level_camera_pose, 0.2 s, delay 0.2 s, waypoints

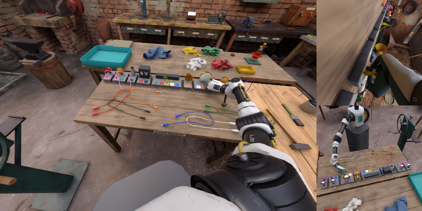R 432 544 667, 21 45 87, -97 -2 25, 0, tips 14 36 105, 18 57 108, 6 45 63, -10 43 56, -22 42 50. Base. Camera 1391, 2 77 63, 100 -3 0
R608636417521545587403498525000t500500500i500500500m500500500r500500500l500500500 B500500500

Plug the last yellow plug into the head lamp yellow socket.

R609640415523546586404498527000t505517491i504482489r500499501l501500501 B500499500
